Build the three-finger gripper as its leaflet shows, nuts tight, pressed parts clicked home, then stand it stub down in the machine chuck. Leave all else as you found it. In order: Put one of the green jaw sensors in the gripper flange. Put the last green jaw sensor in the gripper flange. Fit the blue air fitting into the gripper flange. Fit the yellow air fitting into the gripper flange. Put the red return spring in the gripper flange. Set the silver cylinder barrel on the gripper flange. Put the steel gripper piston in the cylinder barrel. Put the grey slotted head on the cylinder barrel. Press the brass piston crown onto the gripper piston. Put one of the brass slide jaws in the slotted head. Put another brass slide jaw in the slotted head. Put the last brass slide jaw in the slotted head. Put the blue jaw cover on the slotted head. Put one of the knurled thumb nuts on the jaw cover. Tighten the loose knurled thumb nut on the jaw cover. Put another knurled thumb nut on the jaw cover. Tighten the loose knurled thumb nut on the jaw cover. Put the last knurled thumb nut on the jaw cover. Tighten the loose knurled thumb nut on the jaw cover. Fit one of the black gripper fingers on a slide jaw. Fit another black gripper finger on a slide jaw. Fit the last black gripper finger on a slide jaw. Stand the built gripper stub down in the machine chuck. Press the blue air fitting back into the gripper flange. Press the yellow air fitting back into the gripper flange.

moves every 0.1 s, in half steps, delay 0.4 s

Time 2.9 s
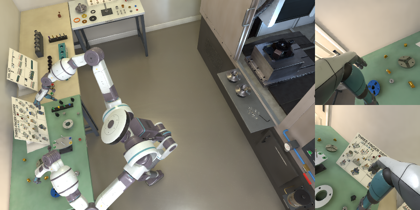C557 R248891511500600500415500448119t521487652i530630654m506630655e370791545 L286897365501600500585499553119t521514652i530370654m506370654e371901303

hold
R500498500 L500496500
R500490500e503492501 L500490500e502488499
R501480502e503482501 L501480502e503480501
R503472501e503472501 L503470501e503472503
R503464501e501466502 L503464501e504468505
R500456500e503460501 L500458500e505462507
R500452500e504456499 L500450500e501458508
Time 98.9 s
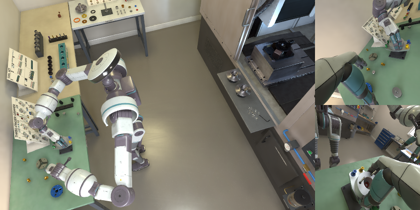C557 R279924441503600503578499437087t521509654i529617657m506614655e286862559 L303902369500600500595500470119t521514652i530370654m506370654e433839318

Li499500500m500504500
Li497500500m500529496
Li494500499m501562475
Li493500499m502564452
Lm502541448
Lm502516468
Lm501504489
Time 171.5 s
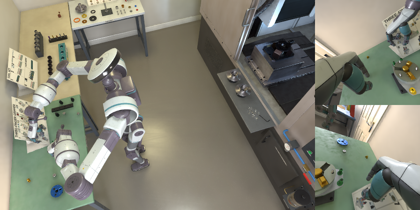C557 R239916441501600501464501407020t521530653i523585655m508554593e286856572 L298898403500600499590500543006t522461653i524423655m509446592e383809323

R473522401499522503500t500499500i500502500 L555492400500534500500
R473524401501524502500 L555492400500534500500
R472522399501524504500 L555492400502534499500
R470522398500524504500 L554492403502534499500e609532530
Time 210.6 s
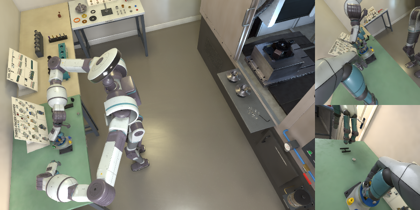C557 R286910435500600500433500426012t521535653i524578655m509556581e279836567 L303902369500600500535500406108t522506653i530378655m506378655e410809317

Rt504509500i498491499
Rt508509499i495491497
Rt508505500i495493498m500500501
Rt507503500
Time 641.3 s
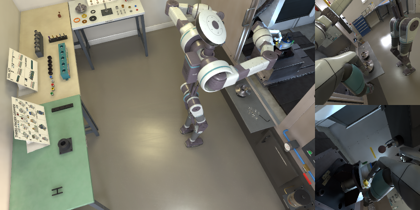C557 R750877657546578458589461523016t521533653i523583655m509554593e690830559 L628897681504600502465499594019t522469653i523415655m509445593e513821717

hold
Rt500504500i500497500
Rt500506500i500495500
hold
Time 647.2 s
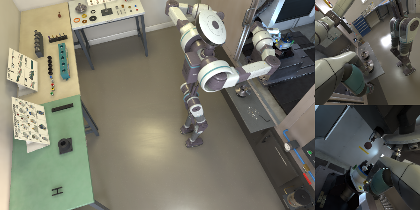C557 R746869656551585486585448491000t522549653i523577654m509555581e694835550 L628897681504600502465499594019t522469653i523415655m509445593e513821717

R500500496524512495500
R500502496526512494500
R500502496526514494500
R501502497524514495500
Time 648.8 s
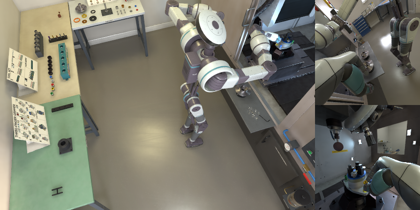C557 R747870655567571523560468427000t522549653i523577654m509555581e691847549 L628897681504600502465499594019t522469653i523415655m509445593e513821717

R503504501525518492500
R503506501523520493500e486514519
R503504501521518494500
R501502504517514495500
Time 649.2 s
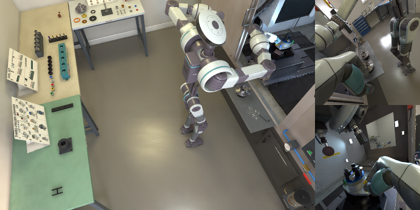C557 R748870655573563526548480414000t522549653i523577654m509555581e689847552 L628897681504600502465499594019t522469653i523415655m509445593e513821717

R503502501511510496500
R502502499507508497500
R502502499506504498500
hold
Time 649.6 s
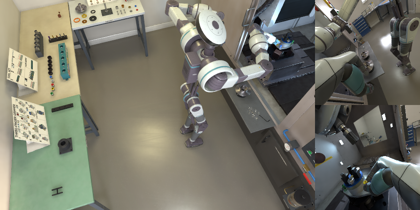C557 R749871655579555526535494407000t522549653i523577654m509555581e687851556 L628897681504600502465499594019t522469653i523415655m509445593e513821717

hold
hold
Rt500508498i501491498m500500499
R500502500
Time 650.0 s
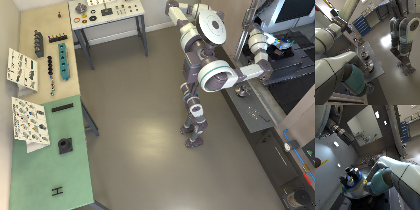C557 R749871655582551525530500404000t522549653i523577654m509555581e685852558 L628897681504600502465499594019t522469653i523415655m509445593e513821717

R502506499m500501498
R504508499499500498500t501509497
R504508500
R503508501
R502506499502500499500
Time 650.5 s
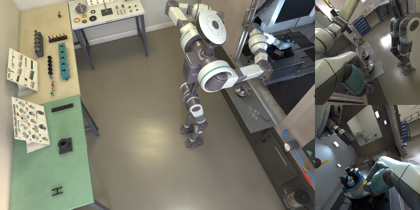C557 R749871656582551526530500405000t521549653i524577655m509555580e685853558 L628897681504600502465499594019t522469653i523415655m509445593e513821717

R502506499
hold
R500502500
hold
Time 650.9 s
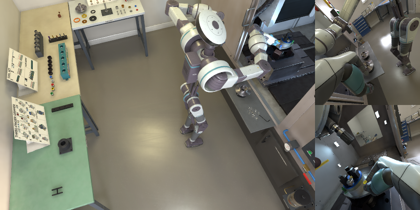C557 R750873656582550526530499405000t521549653i524577655m509556579e685853558 L628897681504600502465499594019t522469653i523415655m509445593e513821717

hold
R500502500
R500504500
R499506498
R499506498
R500506500
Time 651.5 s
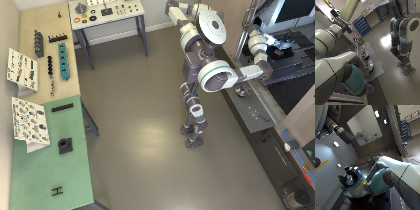C557 R750874655583550526530500405000t521549653i524577655m509556579e684854558 L628897681504600502465499594019t522469653i523415655m509445593e513821717

R500506500
R500508500
R500500500
R503484501
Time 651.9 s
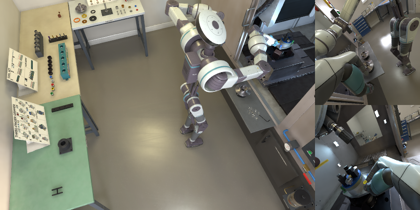C557 R750875655583550526530500405000t522549653i524577655m509556579e684855557 L628897681504600502465499594019t522469653i523415655m509445593e513821717

hold
hold
hold
hold
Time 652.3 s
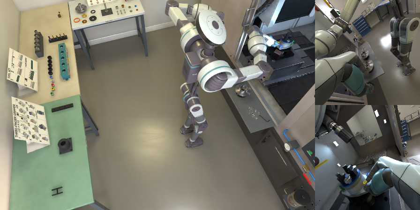C557 R750876655583550526530500405000t522549653i524577655m509556579e684855557 L628897681504600502465499594019t522469653i523415655m509445593e513822717

R500490500
R498490501
hold
R498504501
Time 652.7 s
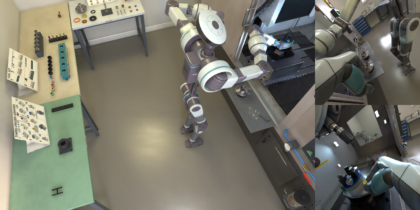C557 R750874655583550526530500405000t522549653i524577655m509556579e684855557 L628897681504600502465499594019t522469653i523415655m509445593e513821717

R498504501
R498504501
hold
R500504500
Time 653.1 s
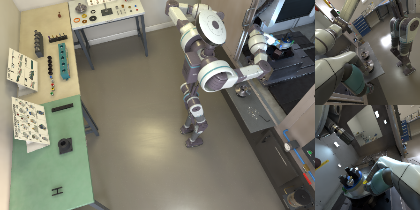C557 R750872655583550526530500405000t522549653i524577655m509556579e684854558 L628897681504600502465499594019t522469653i523415655m509445593e513821717

hold
hold
hold
R502502499t502508498
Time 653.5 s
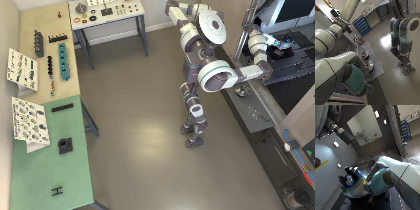C557 R750873655583550526530500405000t522549653i524577655m509556579e684854558 L628897681504600502465499594019t522469653i523415655m509445593e513821717

R504504499
R504504499
R502504499
R500506500
R500506500
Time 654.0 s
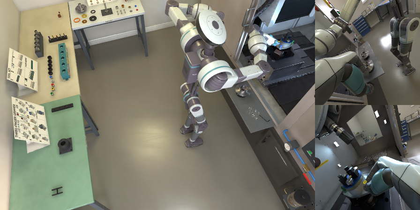C557 R750874655583550526530500405000t522549653i524577655m509556579e684855558 L628897681504600502465499594019t522469653i523415655m509445593e513821717

hold
R501504502
R503504501
hold
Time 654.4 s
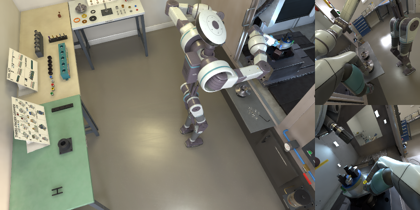C557 R750875655583550526530500405000t522549653i524576655m509556579e684855557 L628897681504600502465499594019t522469653i523415655m509445593e513821717

hold
hold
hold
R500502500
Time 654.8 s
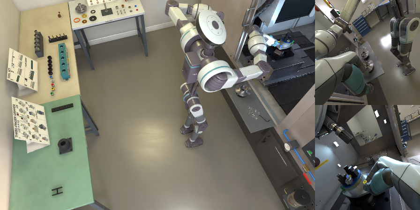C557 R750875655583550526530500405000t523549653i524576655m509556579e684855558 L628897681504600502465499594019t522469653i523415655m509445593e513821717

R500500500
R501500502
R501500502
R498502501
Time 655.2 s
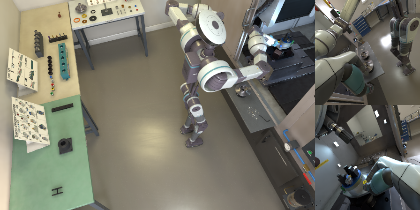C557 R750875655583550526530500405000t523549653i524576655m509556579e684855558 L628897681504600502465499594019t522469653i523415655m509445593e513821717

R498502501
hold
hold
R498502501t499508497
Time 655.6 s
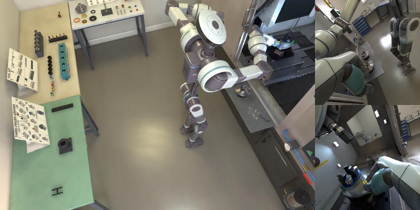C557 R750875655583550526530500405000t523549653i524576655m509556579e684855558 L628897681504600502465499594019t522469653i523415655m509445593e513821717

hold
hold
R501502502
hold
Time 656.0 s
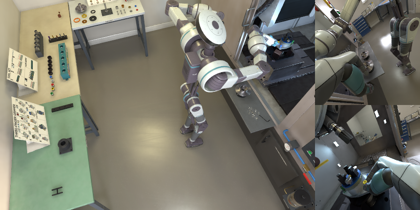C557 R750875655583550526530500405000t523549653i524576655m509556579e684856558 L628897681504600502465499594019t522469653i523415655m509445593e513821717

hold
hold
hold
hold
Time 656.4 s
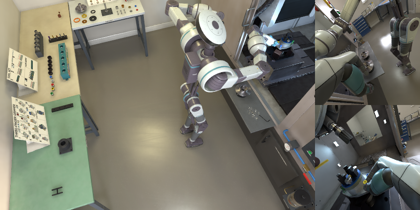C557 R750875655583550526530500405000t522550653i524576655m509556579e684856558 L628897681504600502465499594019t522469653i523415655m509445593e513821717

R503504501
hold
R503504501
hold
hold
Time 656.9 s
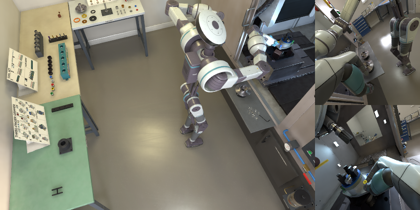C557 R750875655583550526530500405000t522550653i524576655m509556579e684856558 L628897681504600502465499594019t522469653i523415655m509445593e513821717

hold
R503504501
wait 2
R505504502
hold
R505504502
hold
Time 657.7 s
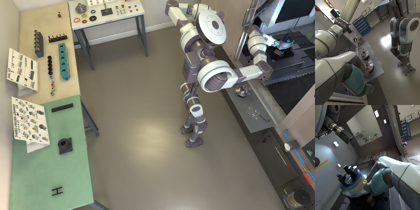C557 R750875655583550526530500405000t522550653i524576655m509556579e684856558 L628897681504600502465499594019t522469653i523415655m509445593e513821717

R505504502
hold
hold
hold
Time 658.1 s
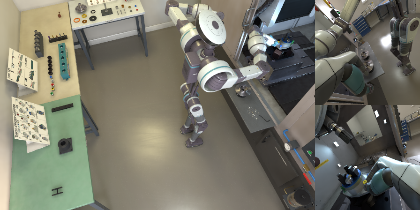C557 R750875656583550526530500405000t522550653i524576655m509556579e684856558 L628897681504600502465499594019t522469653i523415655m509445593e513821717

R505506502
hold
hold
hold
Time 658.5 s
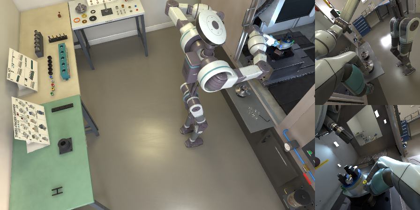C557 R750875656583550526530500405000t522550653i524576655m509556579e684855558 L628897681504600502465499594019t522469653i523415655m509445593e513821717

R503504501
R503500501
R503498501
R502496499
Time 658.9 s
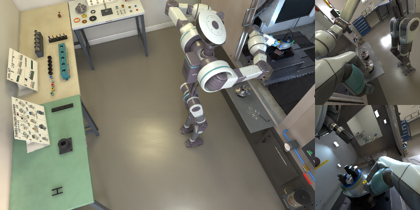C557 R751875656583550526530500405000t522550653i524576655m509556579e683855558 L628897681504600502465499594019t522469653i523415655m509445593e513821717

R499496498
R496498500
R494500500
hold
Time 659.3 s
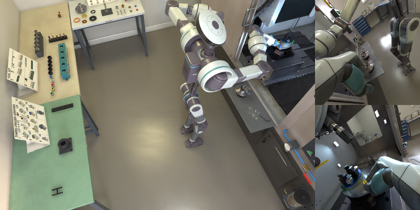C557 R751874656583550526530500405000t522550653i524576655m509556579e684855558 L628897681504600502465499594019t522469653i523415655m509445593e513822717

R497502499
hold
hold
hold
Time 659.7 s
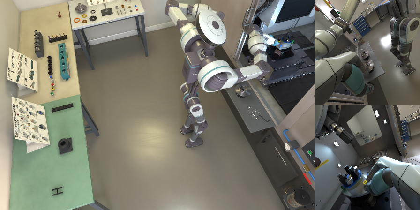C557 R750874656583550526530500405000t521550653i524576655m509556579e684855558 L628897681504600502465499594019t522469653i523415655m509445593e513822717

Re502492499
R497500499
R497500499
R498506501
Rt502507498i501491498
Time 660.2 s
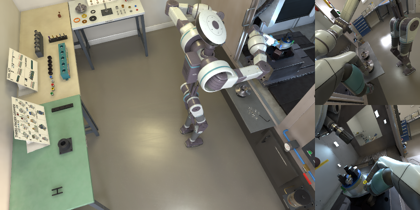C557 R750874656583550526530500405000t521550653i524576655m509556579e684856558 L628897681504600502465499594019t522469653i523415655m509445593e513821717

R500504500
R500504500
R500506500
hold
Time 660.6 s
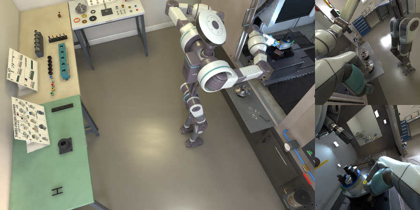C557 R749874655583550526530500405000t521550653i524576655m509556579e684855558 L628897681504600502465499594019t522469653i523415655m509445593e513821717

R500504500
hold
hold
hold
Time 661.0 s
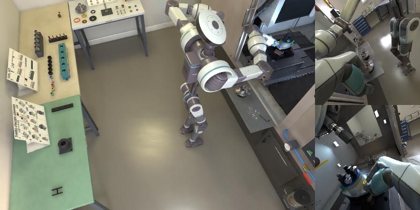C557 R749875655583550526530500405000t522549653i524576655m509556579e684855558 L628897681504600502465499594019t522469653i523415655m509445593e513821717

hold
R502502499
hold
R503504501
R503502501
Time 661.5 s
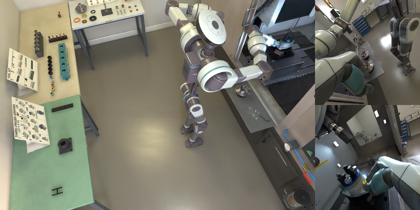C557 R749875655583550526530500405000t522549653i524576655m509556579e684855558 L628897681504600502465499594019t522469653i523415655m509445593e513821717

R500502500
R500504500
hold
hold
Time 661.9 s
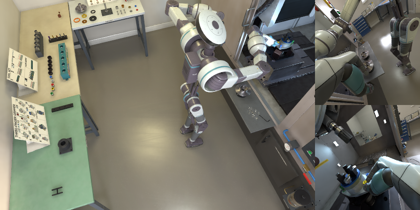C557 R750876655583550526530500405000t522549653i524576655m509556579e684856557 L628897681504600502465499594019t522469653i523415655m509445593e513821717

hold
R500502500
R502504499
R502506499
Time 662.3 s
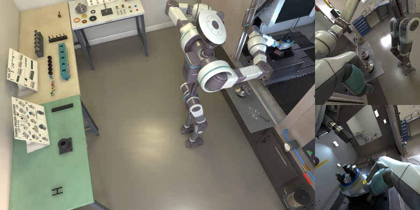C557 R750876655583550526530500405000t522549653i524576655m509556579e684856557 L628897681504600502465499594019t522469653i523415655m509445593e513821717

hold
R500506500
hold
R502506499
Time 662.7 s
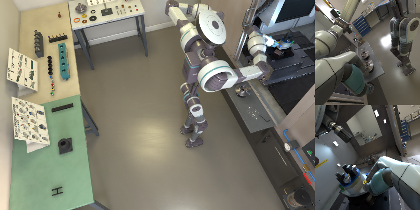C557 R750876655583550526530500405000t522549653i524576655m509556579e684856557 L628897681504600502465499594019t522469653i523415655m509445593e513821717

R502508499
hold
hold
hold
